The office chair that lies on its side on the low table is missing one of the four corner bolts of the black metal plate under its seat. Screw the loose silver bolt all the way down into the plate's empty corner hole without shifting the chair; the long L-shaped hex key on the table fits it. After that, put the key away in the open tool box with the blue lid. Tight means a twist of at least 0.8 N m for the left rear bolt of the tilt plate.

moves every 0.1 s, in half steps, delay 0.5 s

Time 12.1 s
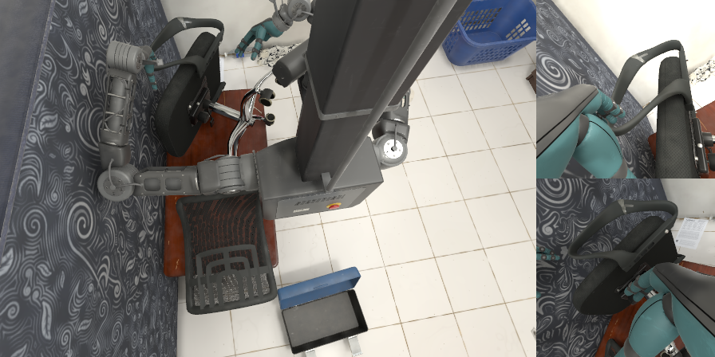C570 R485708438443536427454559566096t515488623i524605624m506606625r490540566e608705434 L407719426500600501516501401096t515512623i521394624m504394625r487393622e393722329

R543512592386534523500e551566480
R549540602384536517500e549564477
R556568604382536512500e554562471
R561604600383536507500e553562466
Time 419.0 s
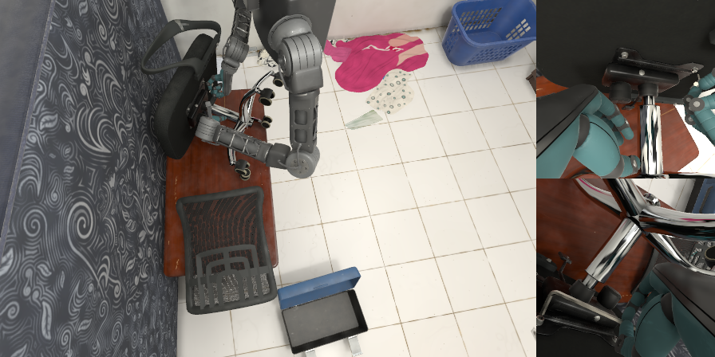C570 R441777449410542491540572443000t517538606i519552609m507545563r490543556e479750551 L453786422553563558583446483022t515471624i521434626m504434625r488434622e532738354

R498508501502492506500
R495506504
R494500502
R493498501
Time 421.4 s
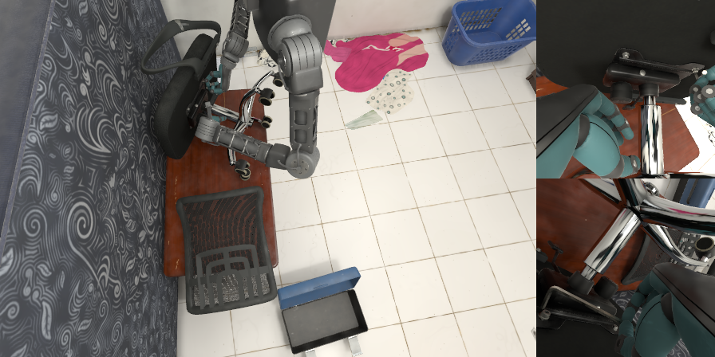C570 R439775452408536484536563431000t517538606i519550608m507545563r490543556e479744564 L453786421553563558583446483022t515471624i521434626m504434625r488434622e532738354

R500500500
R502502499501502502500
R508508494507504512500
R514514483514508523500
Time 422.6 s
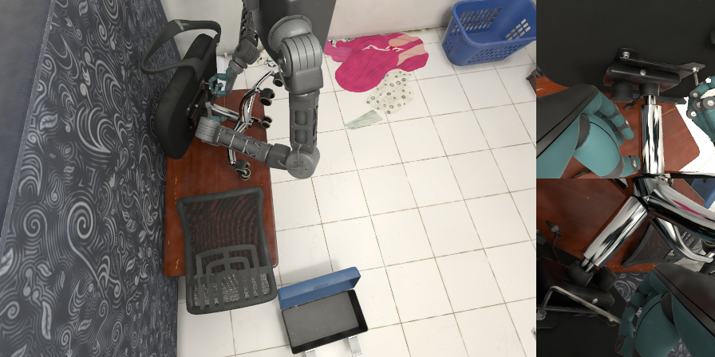C570 R442776450402516489519569431000t517538606i519550608m507545563r490543556e488746559 L453786421553563557582446483022t515471624i521434626m504434625r488434622e532738354

R497496500499498498500
R496496501
R494496500
R494498500
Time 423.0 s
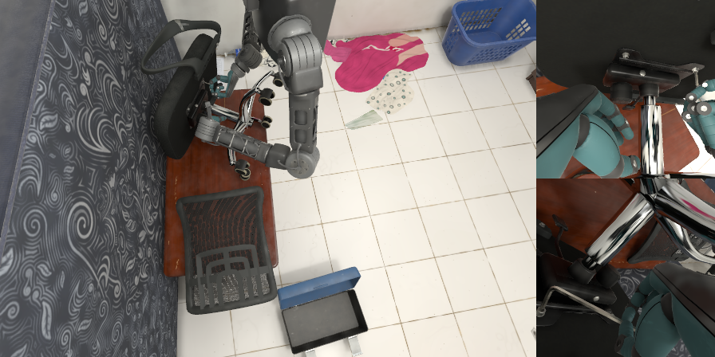C570 R442776450401512491515572432000t517538606i519550608m507545563r490543556e489747557 L453786421553563558583446483022t515471624i521434626m504434625r488434622e532738354

R496498501
R497500503
R498502504
hold
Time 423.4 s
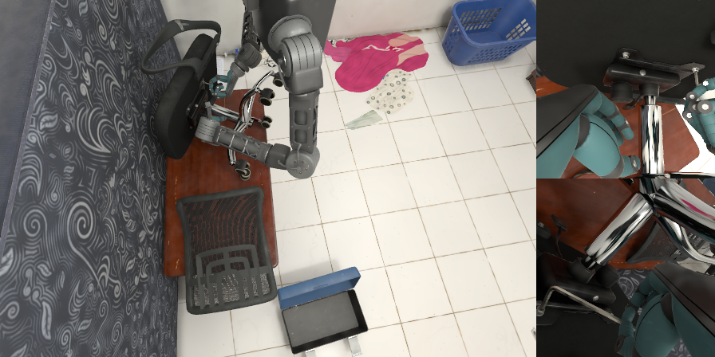C570 R441775450401513490516571432000t517538606i519550608m507545563r490543556e488747558 L453786421553563558583446483022t515471624i521434626m504434625r488434622e532738354

R498504504
R498504504
hold
hold
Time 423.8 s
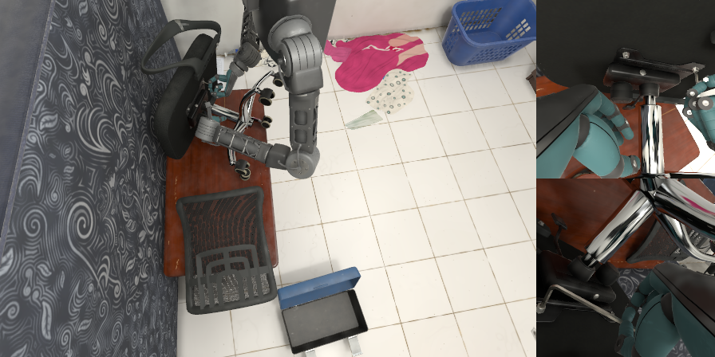C570 R441775450401513490516571431000t517538606i519550608m507545563r490543556e488747558 L453786421553563558583446483022t515471624i521434626m504434625r488434622e532738354

hold
R499498508495498504500
R500494513487498506500t503516491i504484486
R503492516482498507500
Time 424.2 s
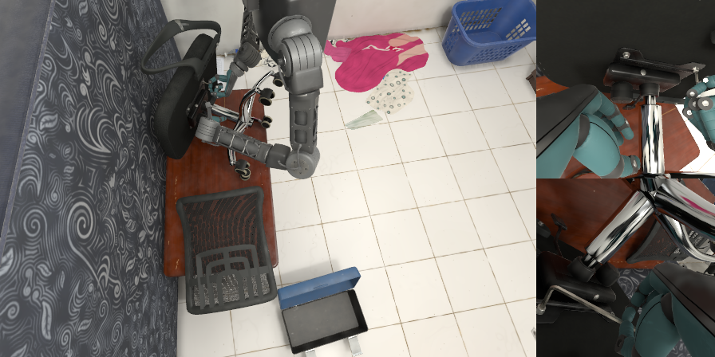C570 R441775450401513490516571431000t517538606i519551608m507545563r490543556e488747558 L453786421553563558583446483022t515471624i521434626m504434625r488434622e532738354

R502492514482498507500
R502494514482498507500
R502494514482498507500
R503494516481498508500
R503494516481498508500
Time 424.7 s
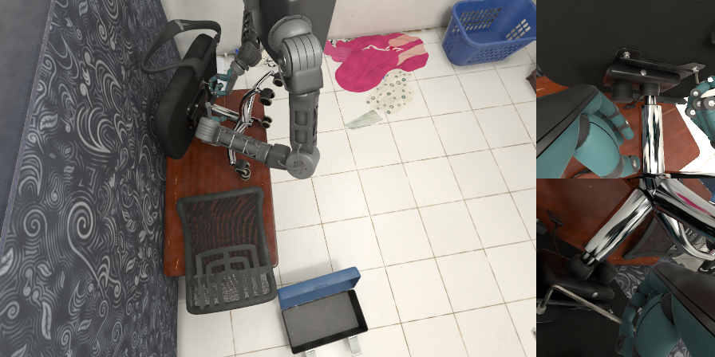C570 R441774451401510489515567427000t517538606i519551608m507545563r490543556e488746561 L453786421553563558583446483022t515471624i521434626m504434625r488434622e532738354

R504494515481498505500
R502494514480498504500
R502494514480500504500
R502494514480500504500
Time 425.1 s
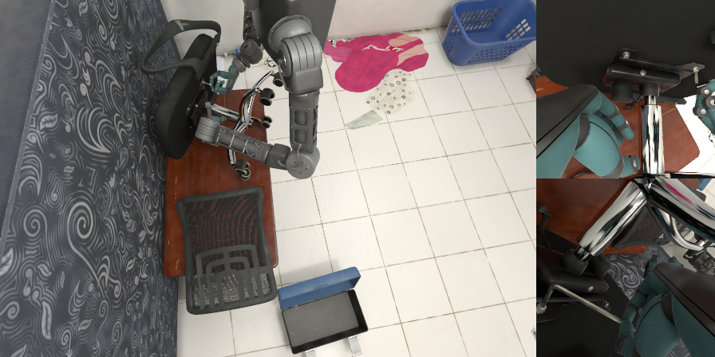C570 R442772453401504486513558420000t517538606i519551608m507545563r490543556e488743566 L453786421553563558583446483022t515471624i521434626m504434625r488434622e532738354

R502494514481500503500
R502494514480498504500
R502494514480498504500
R502494514483500504500
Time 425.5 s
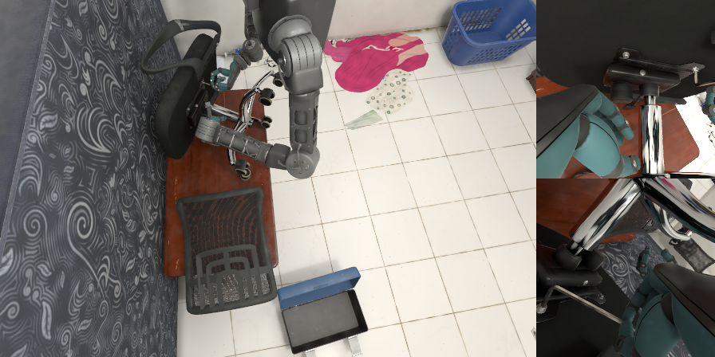C570 R443771456401498485512547412000t517538606i519551607m507545563r490543556e487740570 L453786421553563558583446483022t515471624i521434626m504434625r488434622e532738354

R501496510488500502500
hold
hold
hold
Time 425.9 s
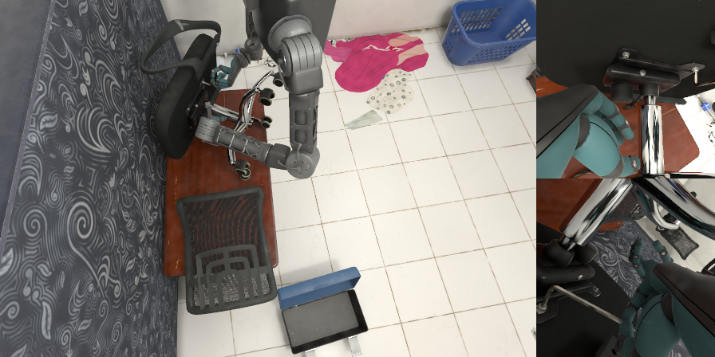C570 R444769459401494485512534407000t517538606i519550607m507545563r490543556e486737574 L453786421553563558583446483022t515471624i521434626m504434625r488434622e532738354

R501500507488500505500
R503500516478498508500
R504500523474498509500
R505500525474498509500
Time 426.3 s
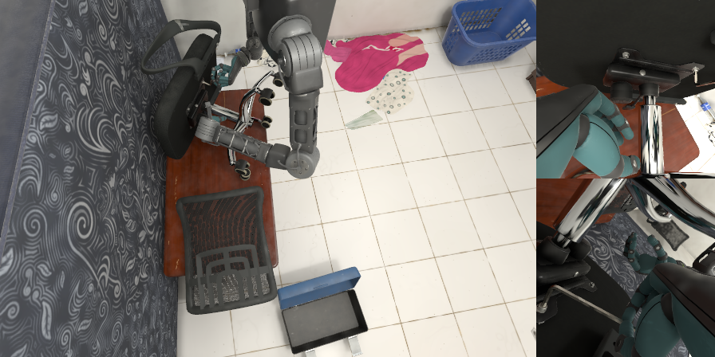C570 R444769460401492485512528405000t517538606i519550607m507545563r490543556e484736575 L453786421553563558583446483022t515471624i521434626m504434625r488434622e532738354

R505502525472498510500
R505502522472498510500
R505504522471496509500
R505504522471496509500
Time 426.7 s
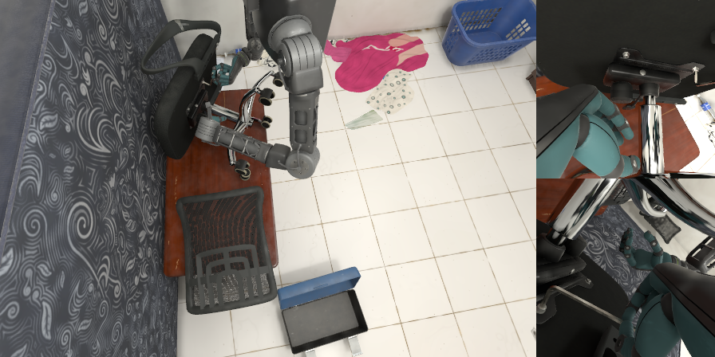C570 R444768462402487485512519403000t517538606i519550607m507545563r490543556e483735576 L453786421553563558583446483022t515471624i521434626m504434625r488434622e532738354

R505506522472498510500
R505506522472498510500
R504508520472498510500
R503508519474498509500
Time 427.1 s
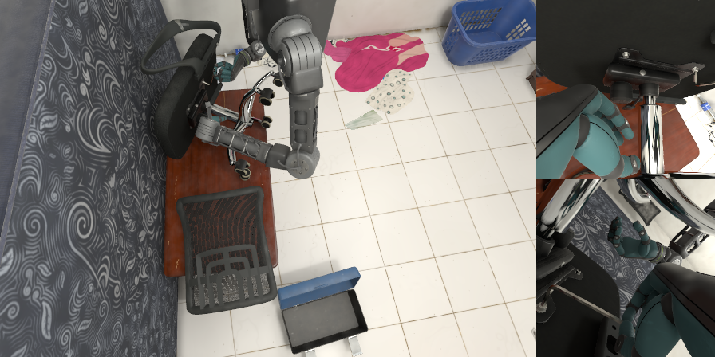C570 R446768467403479487513500401000t517538606i519550607m507545563r490543556e480734577 L453786421553563558583446483022t515471624i521434626m504434625r488434622e532738354

R502506512481498505500t503516490i504484487
hold
hold
hold
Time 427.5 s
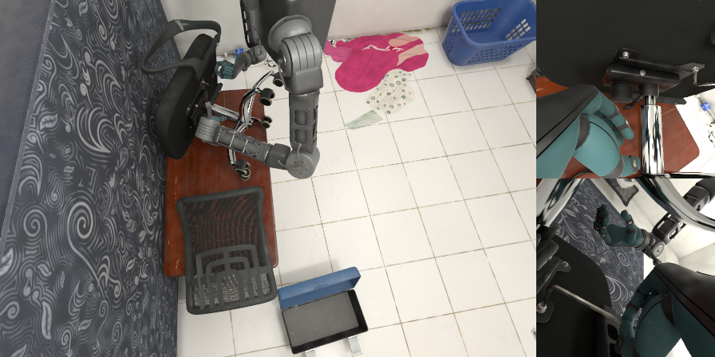C570 R447769472405470489517482403000t517538606i519550607m507545563r490543556e478735575 L453786421553563558583446483022t515471624i521434626m504434625r488434622e532738354

R501504507491500502500
R502508514481498505500
R500510518474496506500
R498508520473496505500
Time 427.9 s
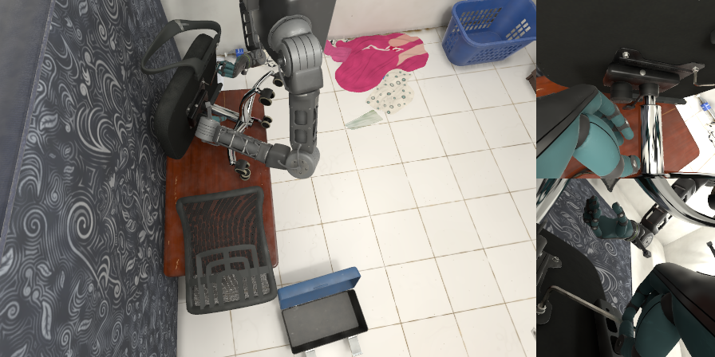C570 R448769474406466492519472406000t517538606i519550607m507545563r490543556e477737573 L453786421553563558583446483022t515471624i521434626m504434625r488434622e532738354

R498510520473494505500
R498510520473494505500
R500512518473494505500
R499512517475494505500
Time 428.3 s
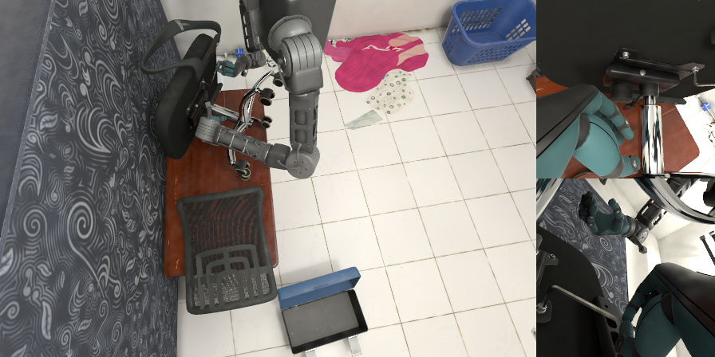C570 R448770476407463494521462410000t517538606i519550607m507545563r490543556e477739571 L453786421553563558583446483022t515471624i521434626m504434625r488434622e532738354

R500514516474496506500
R500516516474496506500
R500516513475496508500
R500516513475496508500
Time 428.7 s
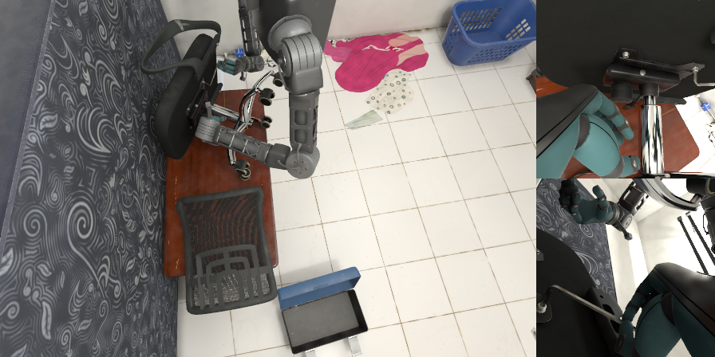C570 R448772480409460497525449418000t517538606i519550607m507545563r490543556e477741568 L453786421553563558583446483022t515471624i521434626m504434625r488434622e532738354

R499518511474496509500
R499516511475496508500e537520464
R498512507485498504500e545514478
R500506503
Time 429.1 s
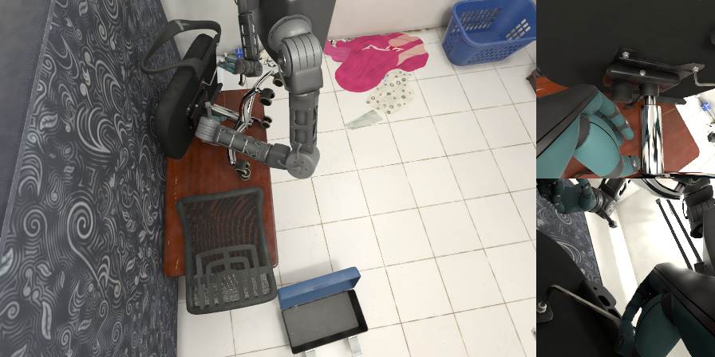C570 R448775483410456501531436430000t517538606i519550607m507545563r490543556e477744563 L453786421553563558583446483022t515471624i521434626m504434625r488434622e532738354

hold
hold
hold
R500498500502498496500t503517490i504485488
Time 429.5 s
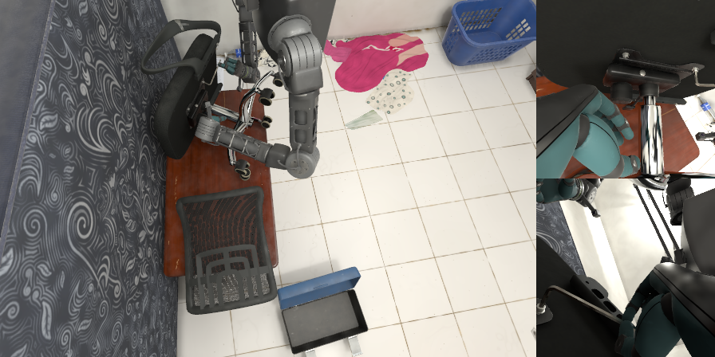C570 R449778486413451506537427443000t517538606i519550607m507545563r490543556e479748555 L453786421553563558583446483022t515471624i521434626m504434625r488434622e532738354

R498494501503494495500
R498494501505492493500
R503494500505492493500
R506494498505496496500
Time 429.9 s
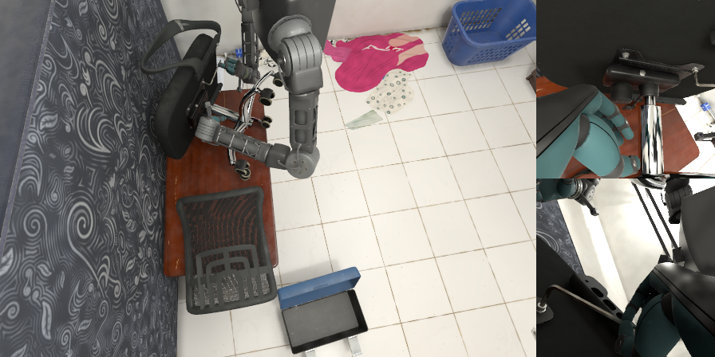C570 R449778486413451506537427443000t517538606i519550607m507545563r490543556e483749554 L453786421553563558583446483022t515471624i521434626m504434625r488434622e532738354

R509494495507498496500
R511488488519502495500
R511480483532506491500
R508476478536508490500
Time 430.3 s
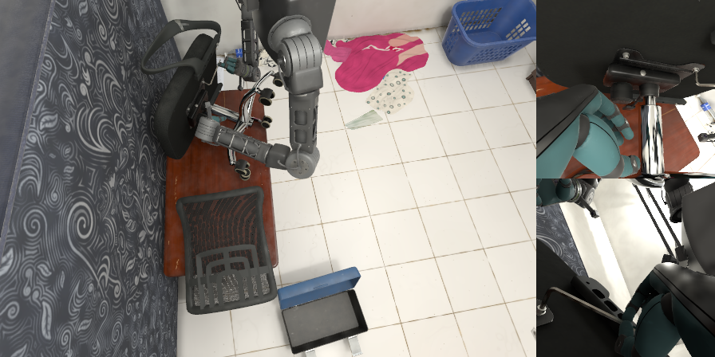C570 R448777486411455502536427442000t517538606i519550607m507545563r490543556e482747557 L453786421553563558583446483022t515471624i521434626m504434625r488434622e532738354

R502476475538508492500
R501480473538508492500
R500480472539508491500
R498482473539506491500
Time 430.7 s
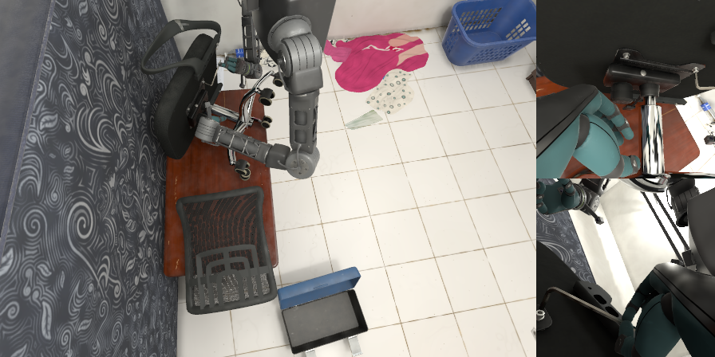C570 R450776484409458498533431436000t517538607i519551607m507545563r490543556e482746561 L453786421553563558583446483022t515471624i521434626m504434625r488434622e532738354

R497484471539506494500
R495488473538506492500
R496488470539504491500
R494490471538504489500
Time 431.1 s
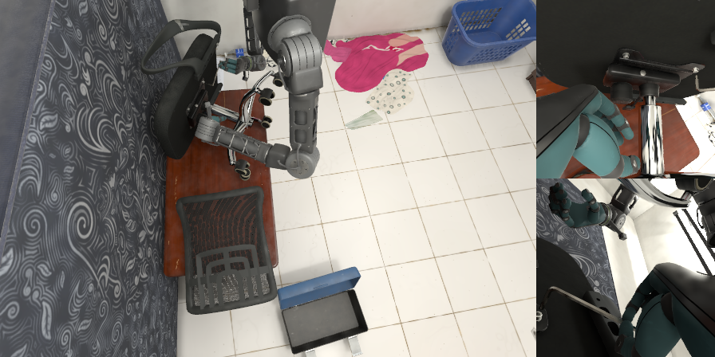C570 R450771479407465494525449418000t517538607i519551607m507545563r490543556e483740570 L453786421553563558583446483022t515471624i521434626m504434625r488434622e532738354

R491492471538504489500
R491494471537504488500
R491494471537502488500
R491496471537502488500
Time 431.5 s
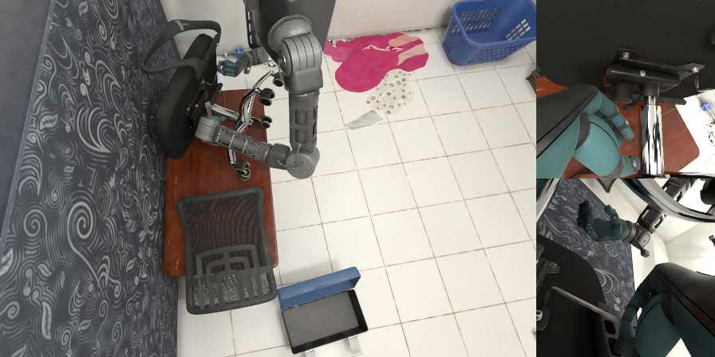C570 R449769473404473490518472406000t517538607i519551607m507545563r490543556e485736575 L453786421553563558583446483022t515471624i521434626m504434625r488434622e532738354

R491498471538504489500
R490502469538504489500
R491504471538504489500e568510472
R490506472537502488500
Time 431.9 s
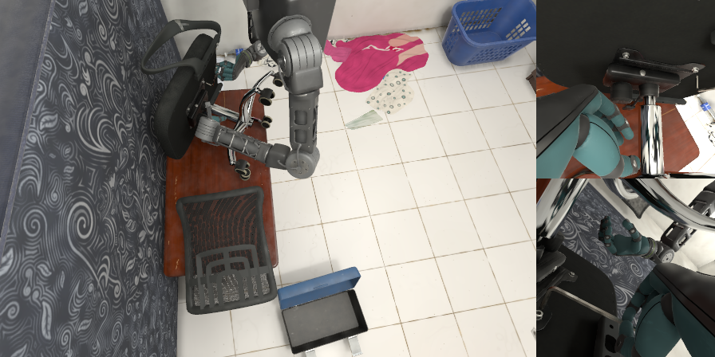C570 R448768466402484487514497401000t517538607i519551607m507545563r490543556e488734578 L453786421553563558583446483022t515471624i521434626m504434625r488434622e532738354

R491508474538502486500t504517489i504485489
R490510472539504488500
R490512472538504489500
R491514471538502489500
